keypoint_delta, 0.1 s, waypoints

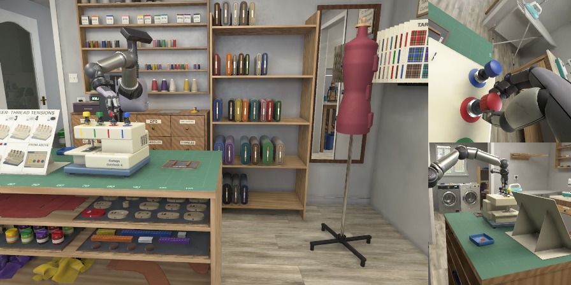R -435 127 1211, 0 100 0, 82 -1 -58, 19, tips 11 23 104, 21 55 106, 5 54 105, -8 34 50. Base. Camera 388, 0 21 98, 100 0 0

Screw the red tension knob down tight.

R500500501517500497481500502t503511497i498494498m500495498r500500499 B500500500
